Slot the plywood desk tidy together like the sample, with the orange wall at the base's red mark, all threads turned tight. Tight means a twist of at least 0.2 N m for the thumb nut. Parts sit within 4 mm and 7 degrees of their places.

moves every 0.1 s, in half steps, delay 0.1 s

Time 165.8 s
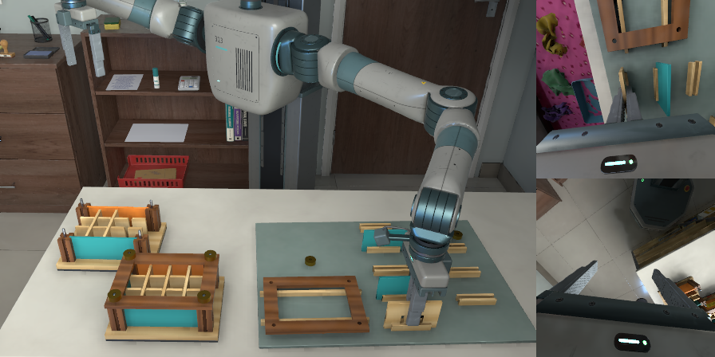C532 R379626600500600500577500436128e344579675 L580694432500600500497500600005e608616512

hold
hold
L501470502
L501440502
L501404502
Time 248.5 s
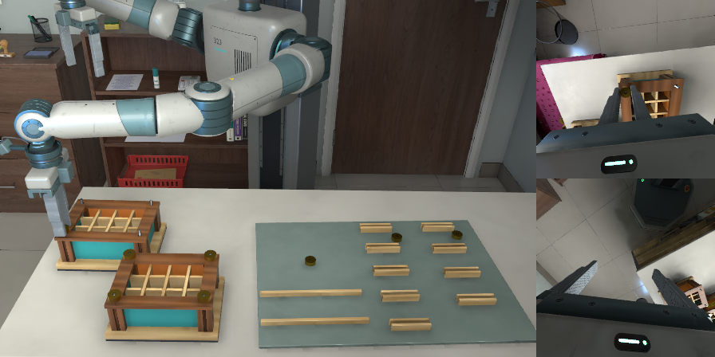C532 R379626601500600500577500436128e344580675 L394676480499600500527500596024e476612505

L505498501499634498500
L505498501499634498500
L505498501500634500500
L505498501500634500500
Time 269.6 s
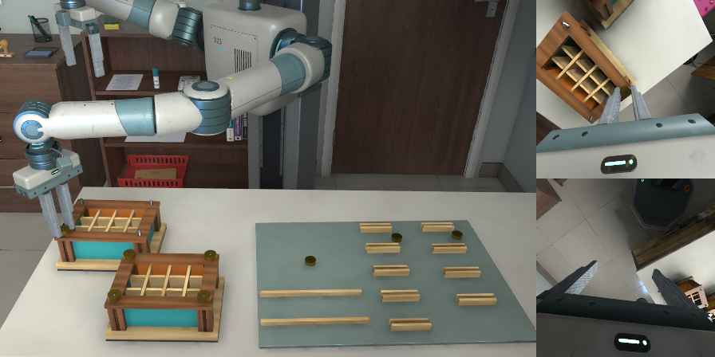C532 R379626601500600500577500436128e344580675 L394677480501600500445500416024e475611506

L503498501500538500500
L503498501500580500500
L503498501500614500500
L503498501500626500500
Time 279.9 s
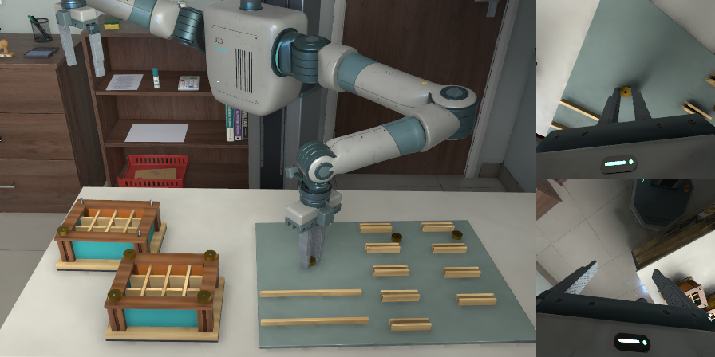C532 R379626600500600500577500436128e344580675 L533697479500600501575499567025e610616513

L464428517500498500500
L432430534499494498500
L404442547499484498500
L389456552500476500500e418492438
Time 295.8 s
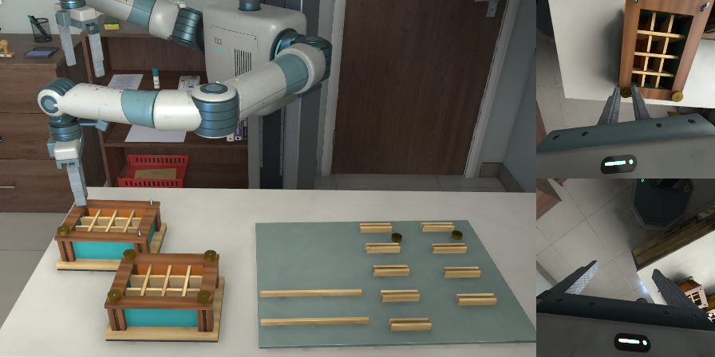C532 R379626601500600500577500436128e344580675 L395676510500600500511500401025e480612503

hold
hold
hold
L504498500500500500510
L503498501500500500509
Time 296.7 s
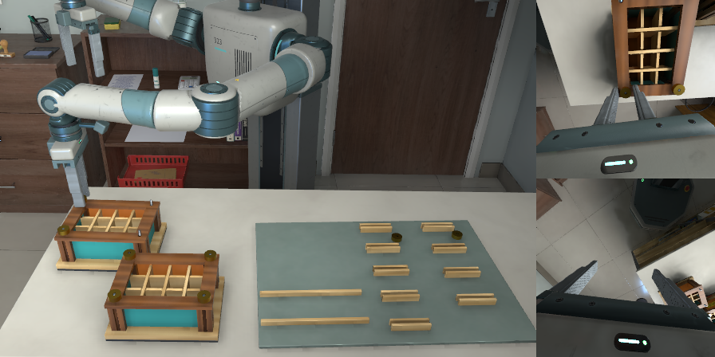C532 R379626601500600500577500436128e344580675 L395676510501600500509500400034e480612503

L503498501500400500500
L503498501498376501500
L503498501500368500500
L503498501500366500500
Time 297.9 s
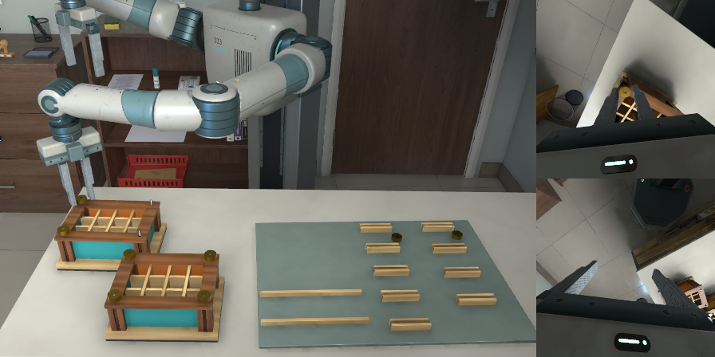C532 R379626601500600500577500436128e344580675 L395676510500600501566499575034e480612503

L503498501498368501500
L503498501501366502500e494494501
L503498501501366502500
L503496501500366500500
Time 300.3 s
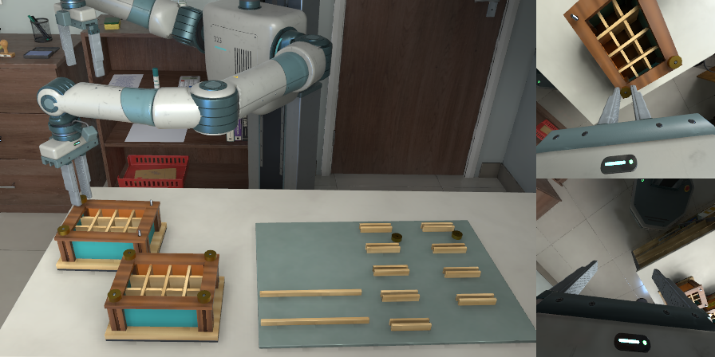C532 R379626601500600500577500436128e344579675 L395676510501600500454500411025e480610503

L504498502500600500500
L504498502500624500500
L504498502500632500500
L504498502500636500500
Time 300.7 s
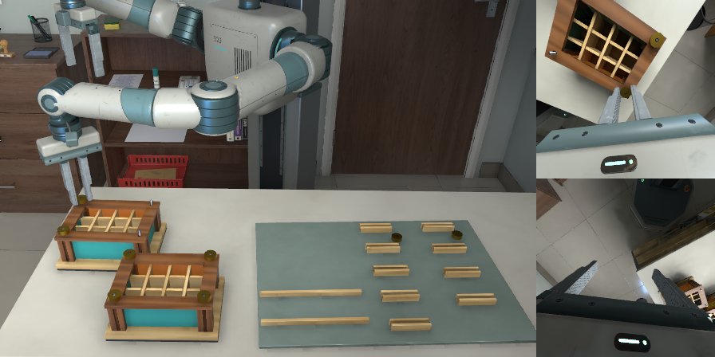C532 R379626601500600500577500436128e344579675 L395676510500600499405500468025e480610503

L504498502500636500500
L504498502500636500500
L504498502500634500500
L505498501502634499500
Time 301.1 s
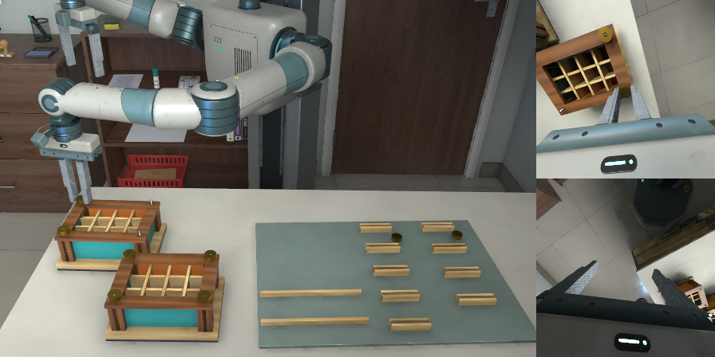C532 R379626601500600500577500436128e344579675 L395676510499600499412500548025e480610503

L505498501502636499500
L507498503502636499500
L507498503500636500500
L507498503500634500500
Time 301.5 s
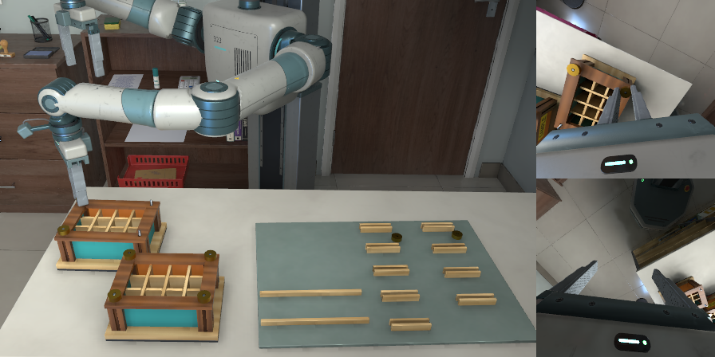C532 R378626601500600500577500436128e344579675 L394676510499600500476500597025e480611503

L505498501500634500500
L507498500499636498500
L507498500499636498500
L507498500499636498500
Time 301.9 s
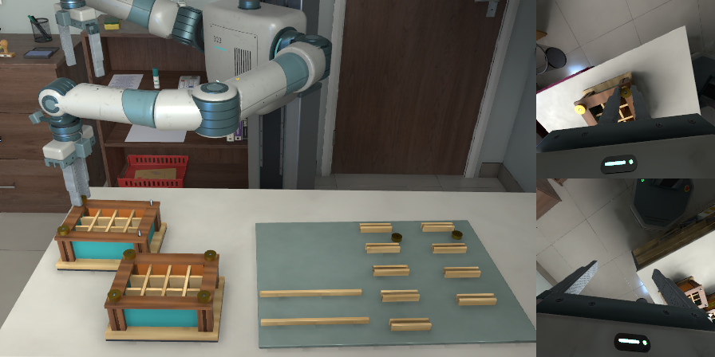C532 R379626601500600500577500436128e344579675 L394676511499600500546500589025e480611503

L507498500499634498500
L507498500499634498500
L507498500499634498500
L506498499500636500500
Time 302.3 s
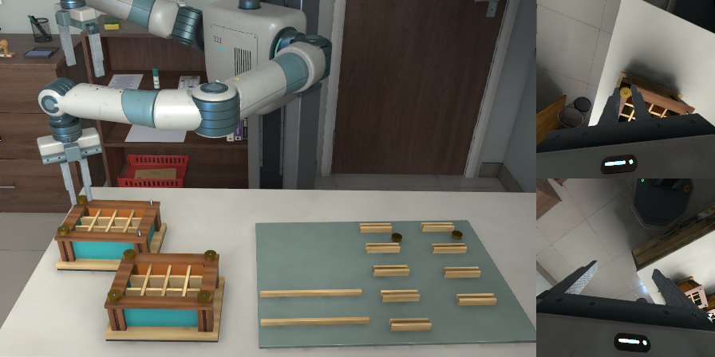C532 R379626601500600500577500436128e344579675 L395676511500600501598500517025e480611503

L506498499500636500500
L506498499500636500500
L506498499500634500500
L504498500500634500500
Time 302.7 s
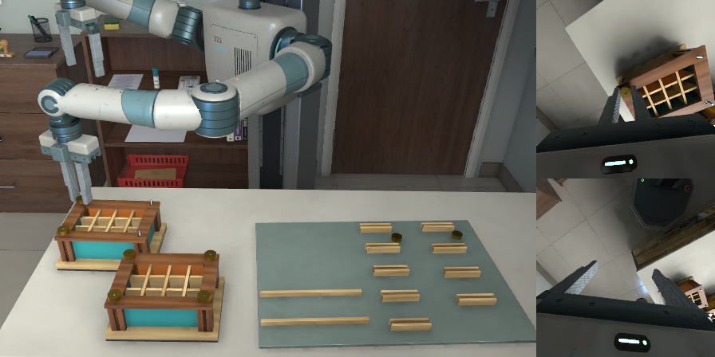C532 R379626601500600500577500436128e344579675 L395677511500600501585500448025e480611503

L504498500500634500500
L504498500500636500500
L504498500500618500500
L504498500500576500500
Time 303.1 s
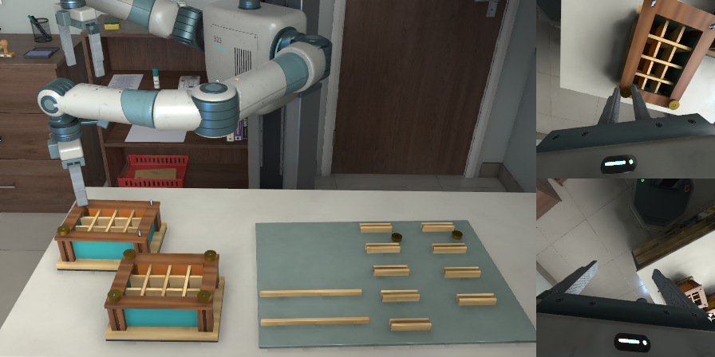C532 R379626601500600500577500436128e344579675 L395677510501600500515500401025e480611503

hold
hold
hold
hold
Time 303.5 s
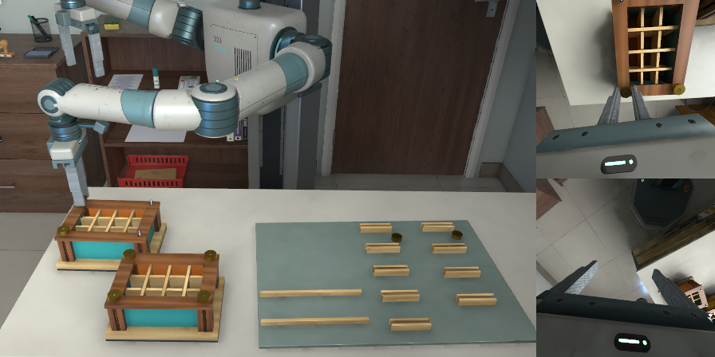C532 R379626601500600500577500436128e344579675 L395677510501600500507500400025e480611503

L504498500500500500510
L503498501500500500509
L503498501
hold
L503498501500482500500
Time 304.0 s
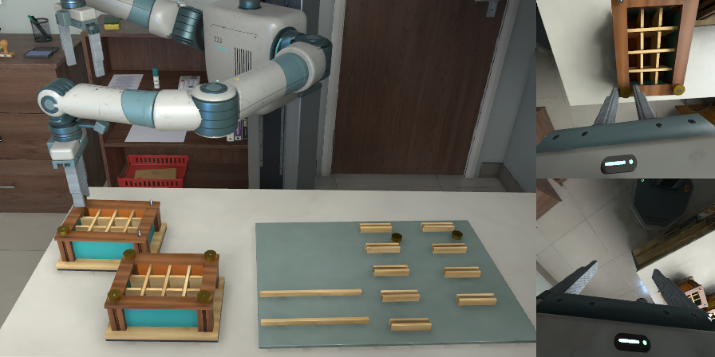C532 R379626601500600500577500436128e344579675 L395677510501600500507500400034e480611503

L503498501500440500500
L503498501498400501500
L503498501498376501500
L503498501500368500500
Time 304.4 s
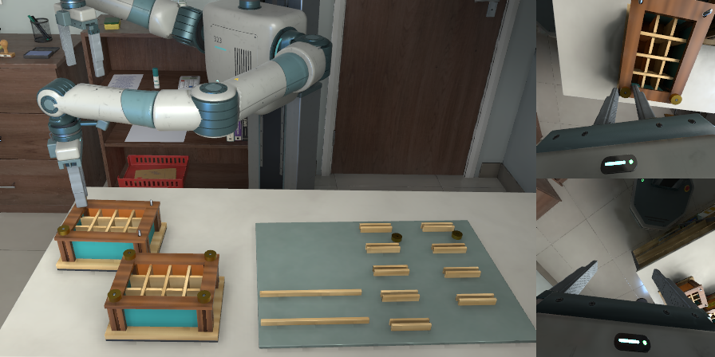C532 R379626601500600500577500436128e344579675 L395677510501600500553500415034e480611503

L503498501500366500500
L503498501500366500500
L503498501500366500500
L503498501501366502500
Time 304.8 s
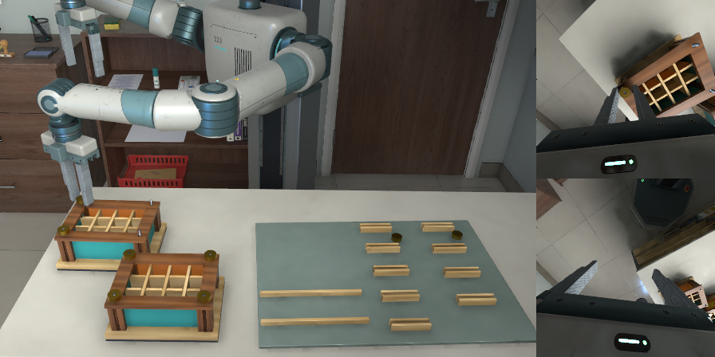C532 R379626601500600500577500436128e344579675 L395677510501600500596499472034e480611503

L503498501501366502500
L503498501500366500500
L503498501500366500500
L501498502500368500500
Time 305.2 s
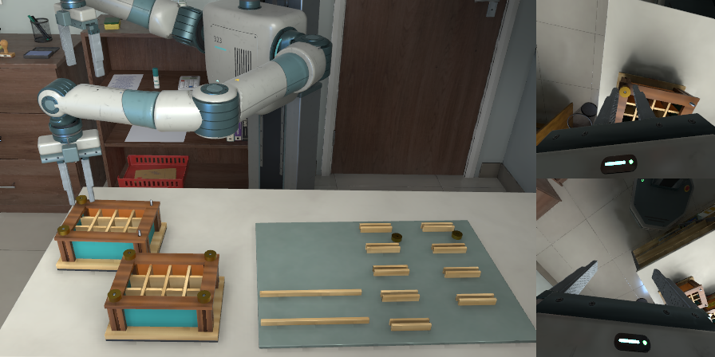C532 R379626601500600500577500436128e344579675 L395677510500600501580499560034e480612503

L503498501498368501500
L503498501500366500500
Re501502495 L503498501500366500500e497494502
L503498501500366500500
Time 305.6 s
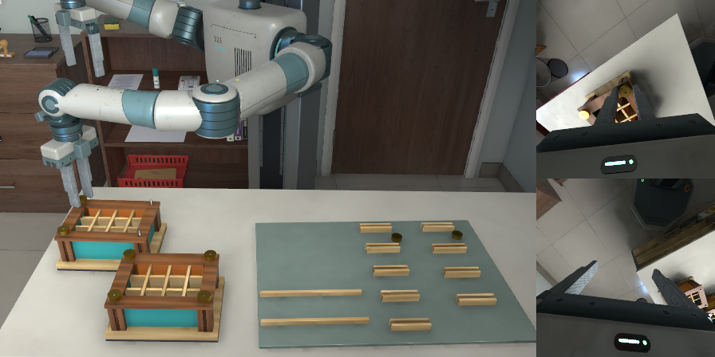C532 R379626601500600500577500436128e344579675 L395677510500600500511500599034e480611503

L503498501500366500500
L503496501498366501500
L502496499498366501500
L502498499498366501500
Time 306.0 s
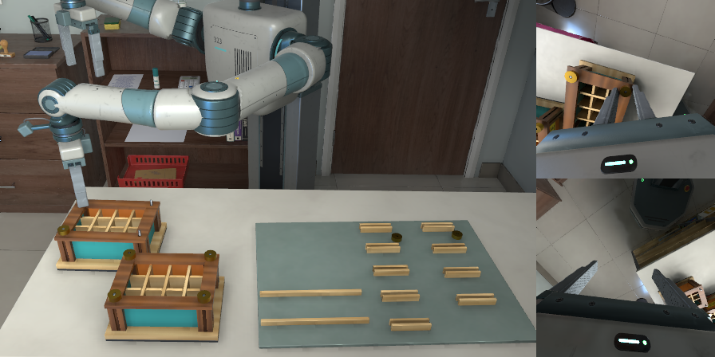C532 R379626601500600500577500436128e344579675 L395677511500600500443500582034e480610503

L503498501500366500500
L503498501500366500500
L503498501500366500500
L503498501500366500500
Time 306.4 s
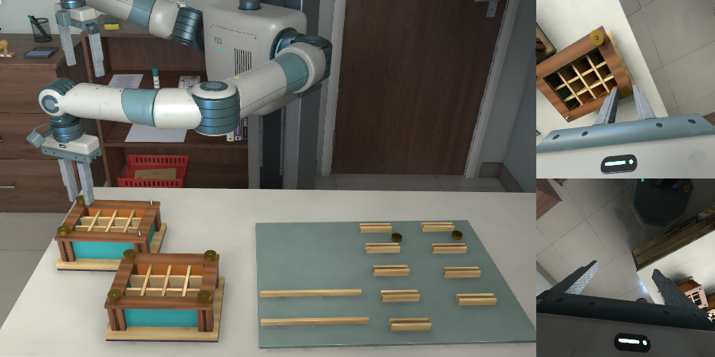C532 R379626601500600500577500436128e344579675 L395677510500600499400500503034e480610503

L503498501500366500500
L503498501500366500500
L503498501500368500500
L503498501500384500500
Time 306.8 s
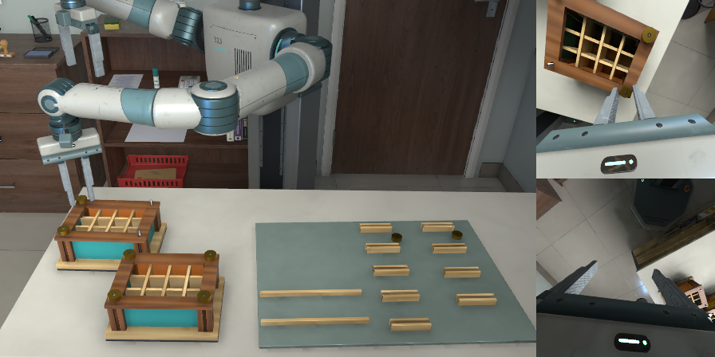C532 R379626601500600500577500436128e344579675 L395677510501600500423500436034e480610503

L503498501500426500500
L503498501500466500500
hold
L504498500500500500466
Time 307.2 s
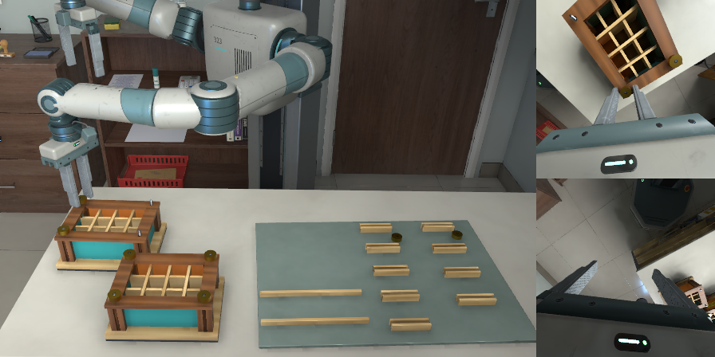C532 R379626601500600500577500436128e344579675 L395677510501600500456500410034e480610503

hold
hold
hold
L503498501500516500500
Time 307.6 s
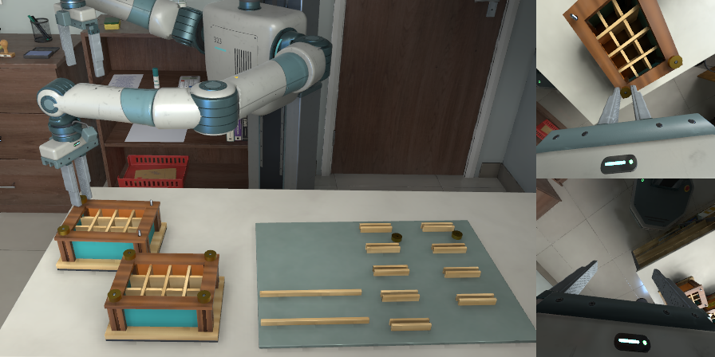C532 R379626601500600500577500436128e344579675 L395677510501600500456500410025e480610503

L503498501500558500500
L503498501500600500500
L503498501500624500500
L504498502500632500500
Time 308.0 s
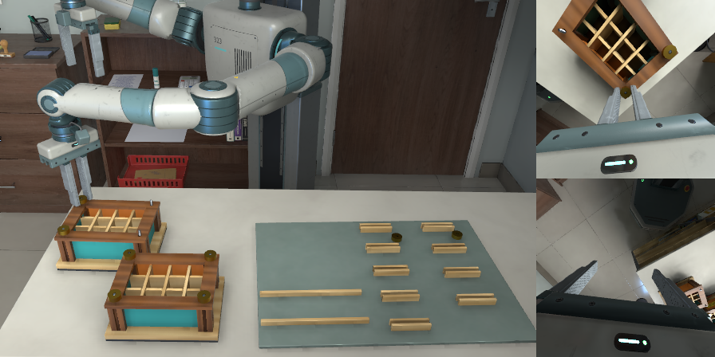C532 R379626601500600500577500436128e344579675 L395677510501600500419500442025e480610503

L504498502500634500500
L504498502500634500500
L504498502500634500500
L505498501500634500500
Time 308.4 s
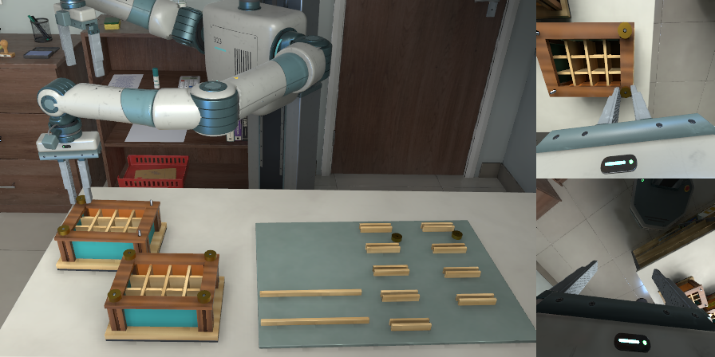C532 R379626601500600500577500436128e344579675 L395677510500600499402500520025e480610503

L505498501500634500500
L505498501500634500500
L505498501502634499500
L505498501502634499500
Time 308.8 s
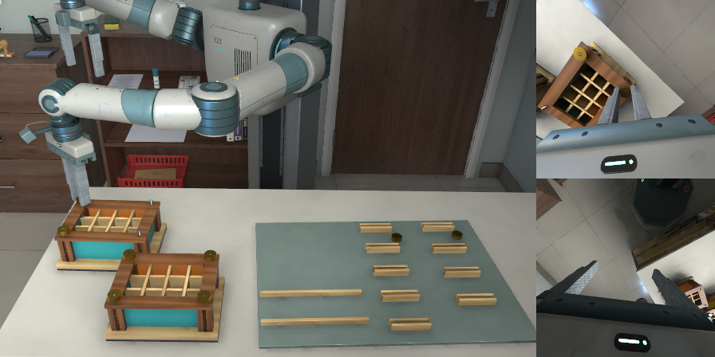C532 R379626601500600500577500436128e344579675 L394677510499600499448500585025e480611503

L505498501502634499500
L505498501500634500500
L505498501500634500500
L507498500500634500500
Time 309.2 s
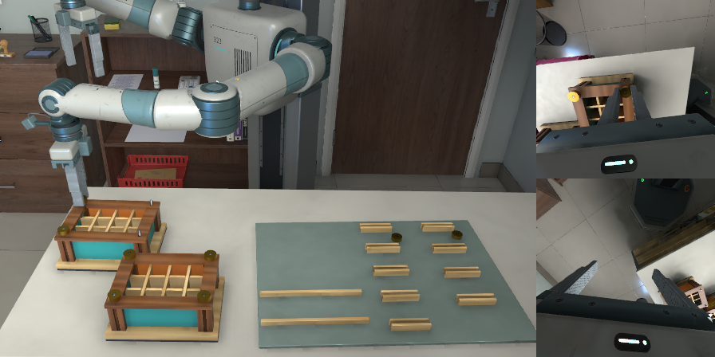C532 R379626601500600500577500436128e344579675 L394677510499600500517500599025e480611503

L507498500500634500500
L507498500499634498500
L507498500499632498500
L506498499499632498500
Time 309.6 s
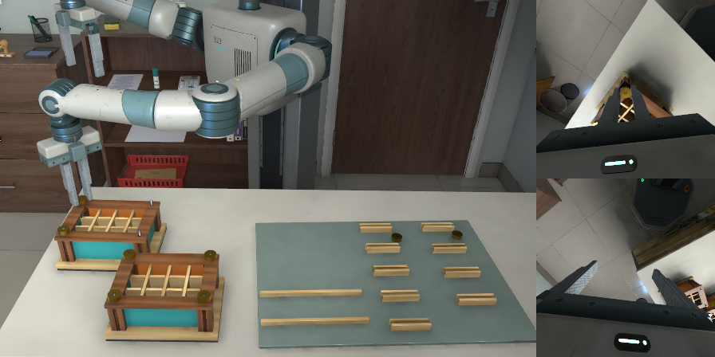C532 R379626601500600500577500436128e344579675 L395677511499600500584500554025e480611503

L506498499500634500500
L506498499500634500500
L506498499499634498500
L504498500499634498500
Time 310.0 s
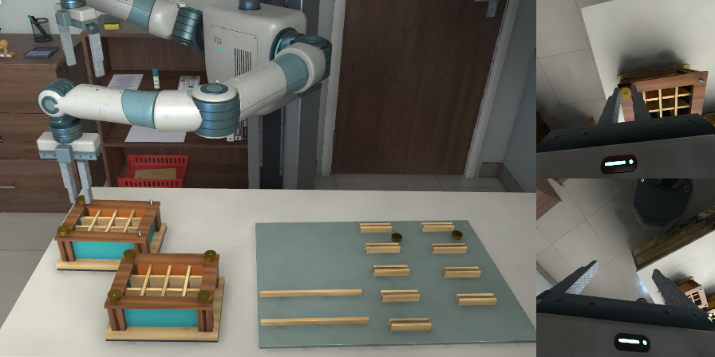C532 R379626601500600500577500436128e344579675 L395677511500600501597500476025e480612503

L504498500500634500500
L504498500500634500500
L504498500500634500500
L504498500500616500500
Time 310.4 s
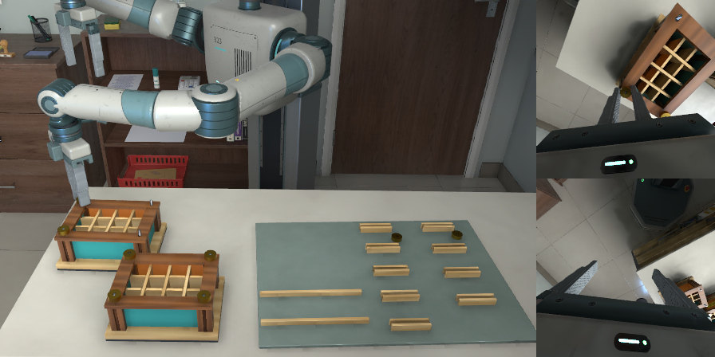C532 R379626601500600500577500436128e344579675 L395677511500600501539500408025e480612503

L504498500500574500500
L504498500498534501500
hold
hold
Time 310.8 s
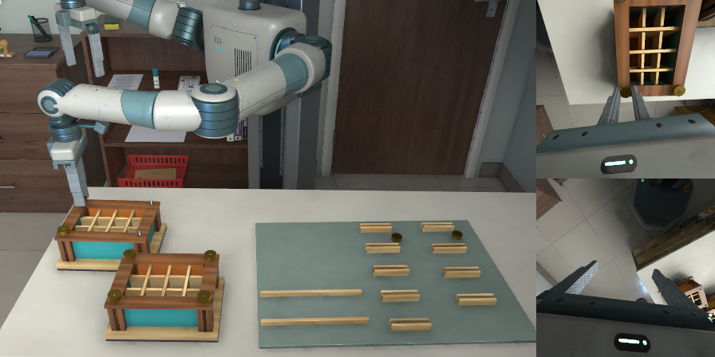C532 R379626601500600500577500436128e344579675 L395677510500600500507500400025e480612503

hold
L504498500500498500510
L503498501500498500509
hold
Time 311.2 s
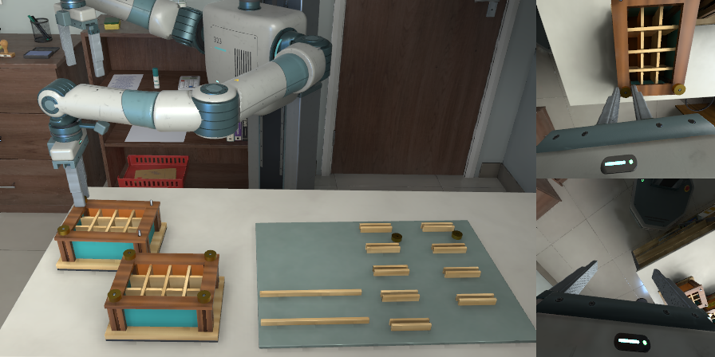C532 R379626601500600500577500436128e344579675 L395677510500600500507500400034e480612503

hold
L503498501500484500500
L503498501500442500500
L503498501500400500500
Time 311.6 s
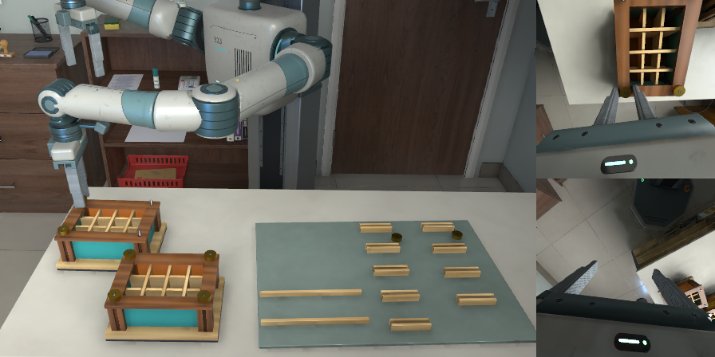C532 R379626601500600500577500436128e344579675 L395677510500600500527500404034e480612503

L503498501500374500500
L503498501500368500500
L503498501500366500500
L503498501500366500500
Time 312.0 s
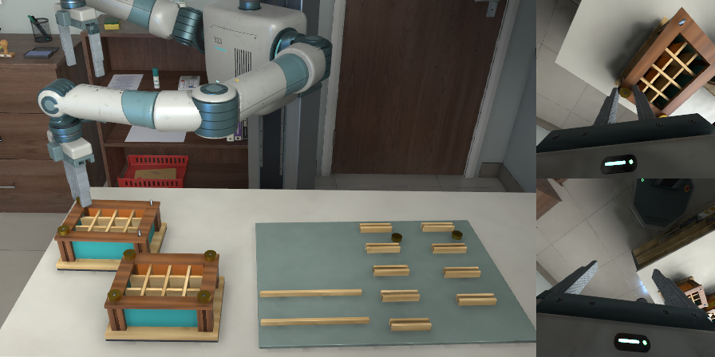C532 R379626601500600500577500436128e344579675 L395677510500600500583500444034e480612503

L503498501500366500500
L503498501500366500500
L503498501500366500500
L503498501500366500500
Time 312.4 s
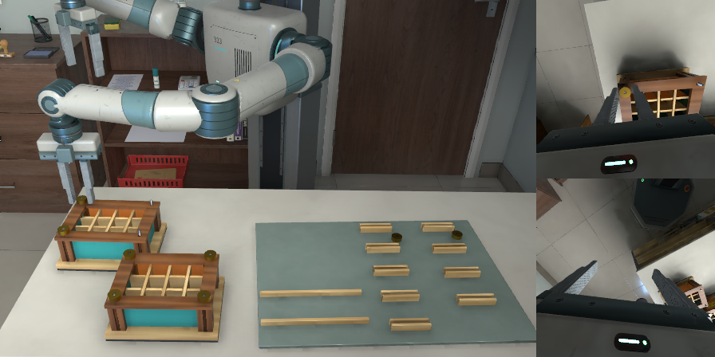C532 R379626601500600500577500436128e344579675 L395677510500600500597500523034e480612503

L503498501500366500500
L503498501500368500500
L503498501498368501500e497492502
L503498501498366501500
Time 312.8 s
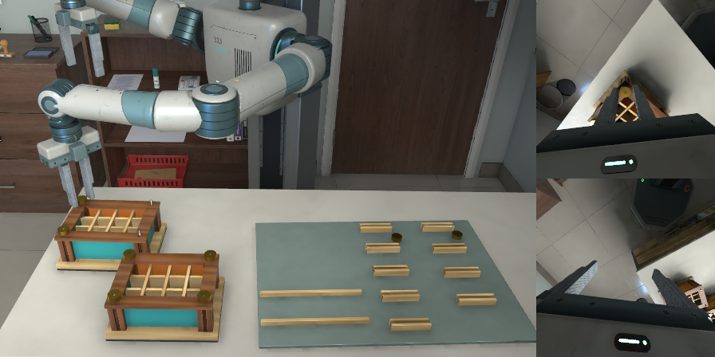C532 R379626601500600500577500436128e344580675 L395677510500600500550500587034e480612503

L503496501498366501500
L502496499501366502500
L502498499501366502500
L503498501500366500500
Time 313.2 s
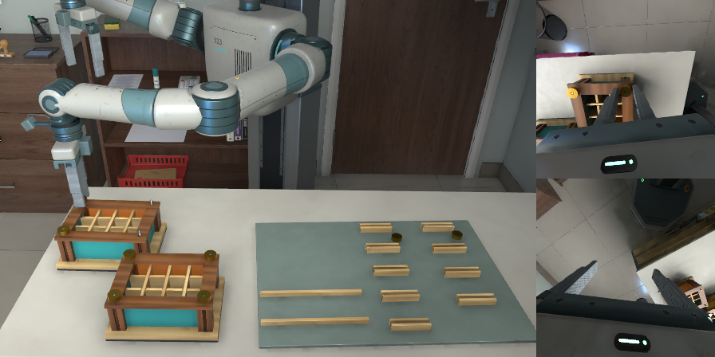C532 R379626601500600500577500436128e344580675 L395677510500600500470500596034e480611503

L503498501500366500500
L503498501500366500500
L503498501500366500500
L503498501500366500500
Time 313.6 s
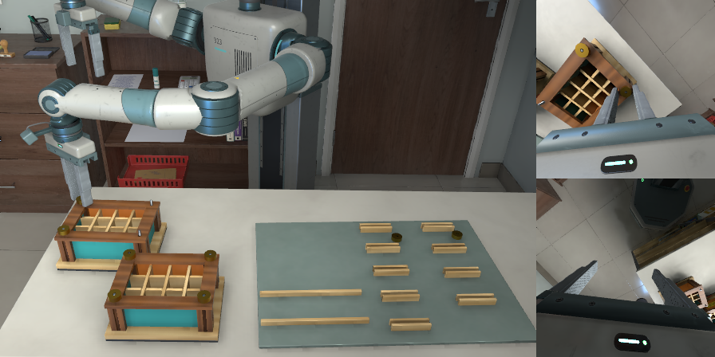C532 R379626601500600500577500436128e344580675 L395677510500600500410500543034e480610503

L503498501500366500500
L503498501500366500500
L503498501500366500500
L503498501500366500500
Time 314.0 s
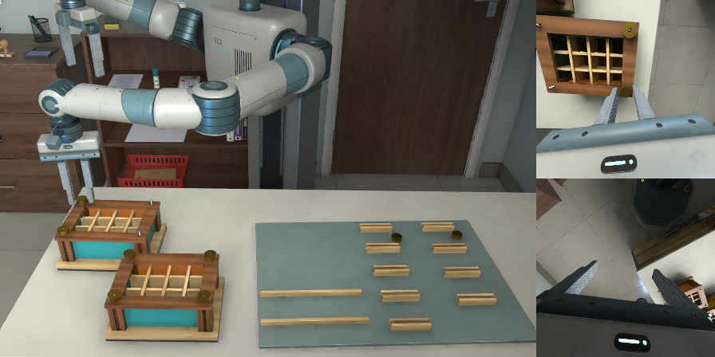C532 R379626601500600500577500436128e344580675 L395677510500600500411500454034e480610503

L503498501500368500500
L503498501500384500500
L503498501500426500500
L503498501500466500500
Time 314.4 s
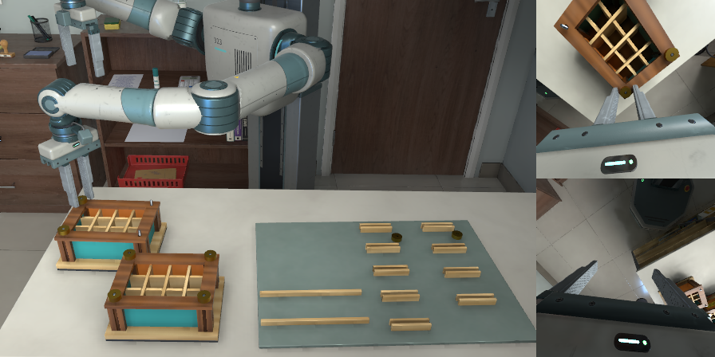C532 R379626601500600500577500436128e344580675 L395677510500600500453500412034e480610503

hold
L503498501500498500466
hold
hold
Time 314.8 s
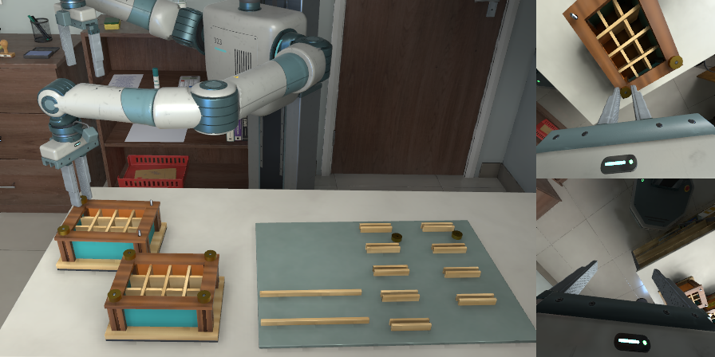C532 R379626601500600500577500436128e344580675 L395677510500600500457500410025e480610503

hold
L503498501500518500500
L503498501500560500500
L503498501500602500500
L503498501500624500500
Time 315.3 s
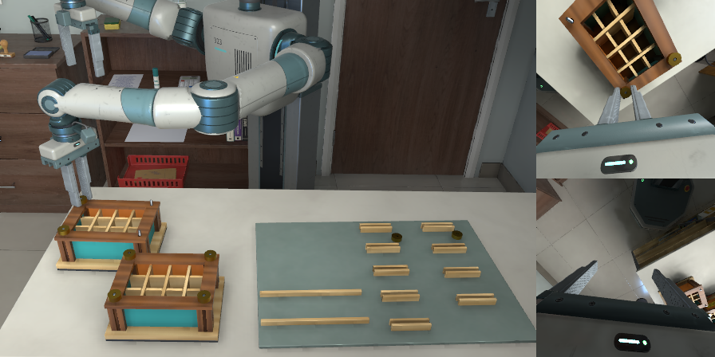C532 R379626601500600500577500436128e344580675 L395677510500600500432500427025e480610503

L503498501500632500500
L504498502500634500500
L504498502500634500500
L504498502500634500500
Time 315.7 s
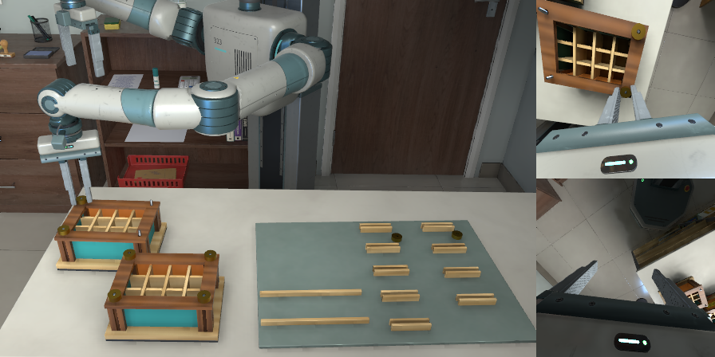C532 R379626601500600500577500436128e344580675 L395677510500600500401500489025e480610503

L504498502500634500500
L504498502500634500500
L505498501500634500500
L505498501500634500500
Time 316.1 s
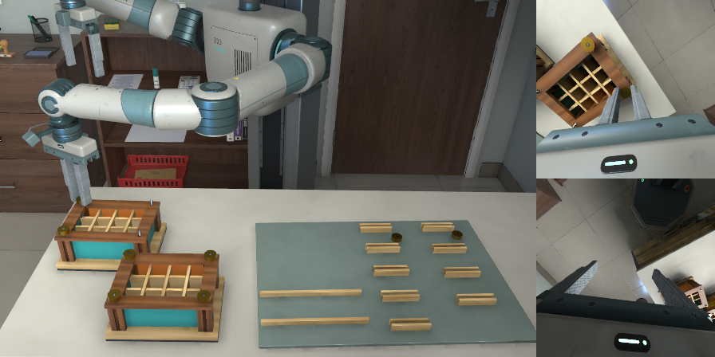C532 R379626601500600500577500436128e344580675 L394677510500600500431500573025e480611503

L505498501500634500500
L505498501500634500500
L505498501500634500500
L505498501500634500500
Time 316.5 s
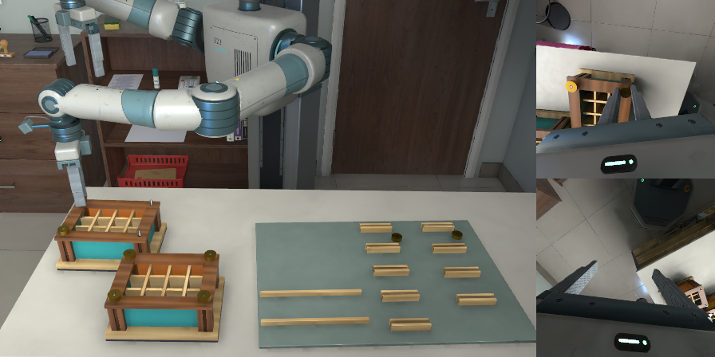C532 R379626601500600500577500436128e344580675 L394677510499600500507500600025e480611503

L505498501500634500500
L505498501500634500500
L505498501500634500500
L504498500500634500500
